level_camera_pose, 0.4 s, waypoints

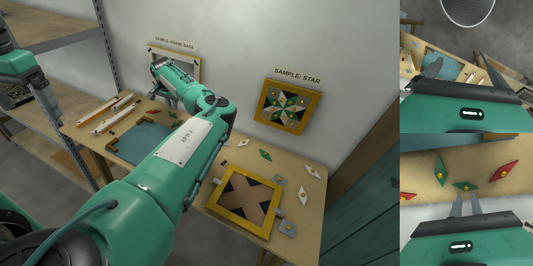R -105 534 752, 10 97 23, -91 0 42, 22. L -355 266 350, 0 100 0, -98 0 20, 110. Camera 1325, 3 68 73, 100 -4 0
R474633438510597523409500542022 L411566338500600500402500520110

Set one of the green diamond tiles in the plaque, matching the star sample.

R473641438510597523409500541022
